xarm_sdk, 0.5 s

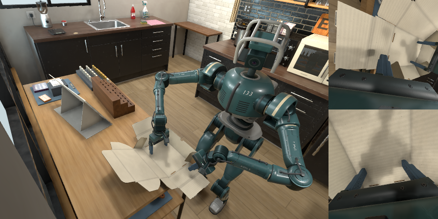R 489 -164 15, 0 3 -100, 100 3 0, 100. L 457 68 51, 23 -48 -85, 2 -87 49, 0. Base. Camera 992 423 875, -53 -60 -60, -78 62 7
right.set_servo_cartesian([488.9, -164.5, 15.0, -180.0, -1.9, 91.7])
right.set_gripper_position(774)
left.set_servo_cartesian([456.7, 67.7, 51.3, 149.9, -10.8, 7.6])
left.set_gripper_position(0)
base.move(0.0, 0.0, 0.0)

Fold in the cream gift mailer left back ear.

right.set_servo_cartesian([488.2, -165.6, 4.2, -179.5, -2.2, 91.6])
right.set_gripper_position(776)
left.set_servo_cartesian([565.5, 119.9, 31.6, 137.3, -2.2, 4.0])
left.set_gripper_position(3)
base.move(0.0, -0.1, 0.0)
